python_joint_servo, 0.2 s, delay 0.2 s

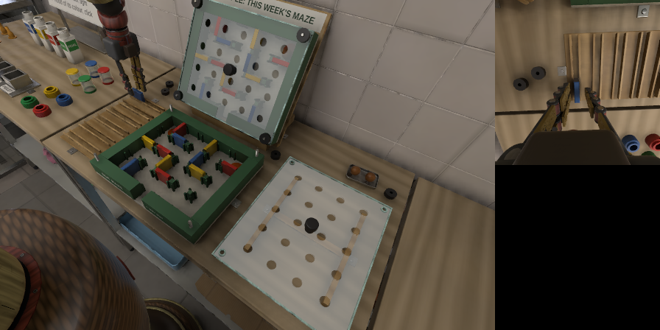R joints -45 50 24 53 0 52 126, 565 532 921, -1 -1 -100, -99 -14 1, 32. Torso joints 332. Base. Camera 220 -294 1453, 51 41 -76, 67 -74 5
arm.servo_j([-0.780, 0.876, 0.423, 0.934, 0.007, 0.916, 2.206])
arm.gripper.move(0.032)
torso.move(0.332)
base.move(0.000, 0.000, 0.000)

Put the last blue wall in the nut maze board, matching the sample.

arm.servo_j([-0.780, 0.881, 0.424, 0.931, 0.007, 0.911, 2.205])
arm.gripper.move(0.008)
